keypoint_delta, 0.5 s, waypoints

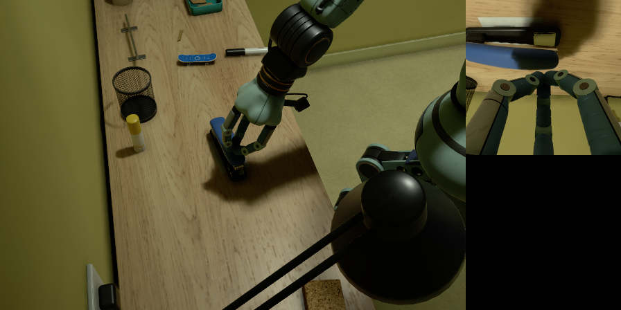R 3 679 539, -41 90 -14, -14 -22 -97, 0, tips 0 -6 147, 7 5 147, -6 4 148. Camera 769, 0 80 60, 100 0 0

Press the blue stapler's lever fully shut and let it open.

R498518499501501502501501502t500505497i495497497m507495496
